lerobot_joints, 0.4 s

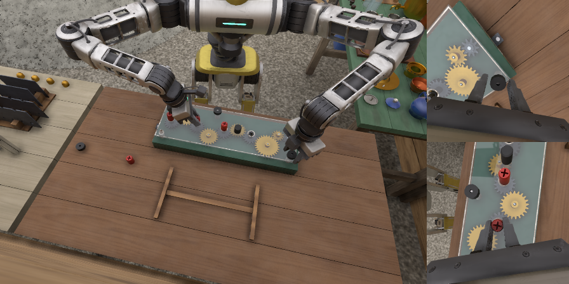R joints 91 55 -93 123 -77 67 -35, 349 -110 933, -7 41 -91, 98 18 0, 20. L joints 110 42 -117 99 -77 75 -10, 461 202 926, 0 0 -100, 88 48 0, 40. Torso joints 379. Base. Camera 809 -50 1559, -51 0 -86, -4 100 2
{"right_j1.pos": 90.7, "right_j2.pos": 55.0, "right_j3.pos": -92.9, "right_j4.pos": 122.8, "right_j5.pos": -76.8, "right_j6.pos": 67.1, "right_j7.pos": -35.5, "right_grip.pos": 19, "left_j1.pos": 110.0, "left_j2.pos": 42.1, "left_j3.pos": -116.8, "left_j4.pos": 98.8, "left_j5.pos": -77.1, "left_j6.pos": 75.2, "left_j7.pos": -9.6, "left_grip.pos": 36, "t1.pos": 379.0, "forward.pos": 0.0, "left.pos": 0.0, "turn_left.pos": 0.0}

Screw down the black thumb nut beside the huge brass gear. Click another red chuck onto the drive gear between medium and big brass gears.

{"right_j1.pos": 90.3, "right_j2.pos": 55.0, "right_j3.pos": -93.1, "right_j4.pos": 122.7, "right_j5.pos": -77.2, "right_j6.pos": 66.8, "right_j7.pos": -35.6, "right_grip.pos": 32, "left_j1.pos": 110.0, "left_j2.pos": 42.1, "left_j3.pos": -116.8, "left_j4.pos": 98.8, "left_j5.pos": -77.1, "left_j6.pos": 75.2, "left_j7.pos": -9.6, "left_grip.pos": 36, "t1.pos": 379.1, "forward.pos": -0.2, "left.pos": 0.0, "turn_left.pos": 0.0}
